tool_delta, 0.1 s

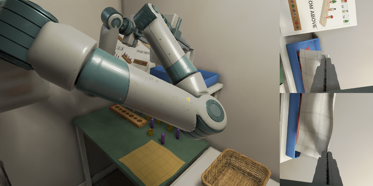R 194 122 750, 66 44 61, 32 -90 30, 2. L 62 125 890, 66 44 61, 33 -90 29, 2. Base. Camera 705, 0 41 91, 100 0 0

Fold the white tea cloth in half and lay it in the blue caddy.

R499504505501500499503 L499504505500500500503 B500500500
